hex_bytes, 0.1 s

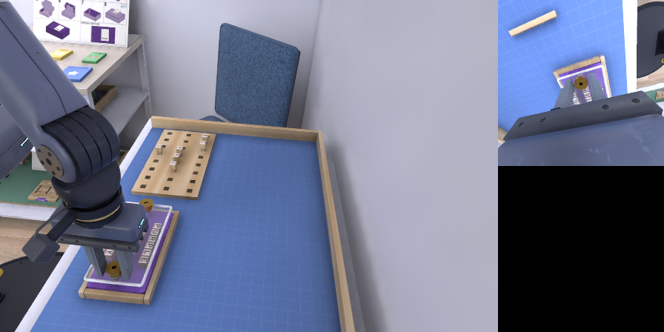R -180 452 333, 0 100 1, -99 0 11, 30. Base. Camera 518, 3 60 80, 100 -5 0

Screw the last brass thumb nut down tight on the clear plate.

7FD8098037F07FA544B9A800800800
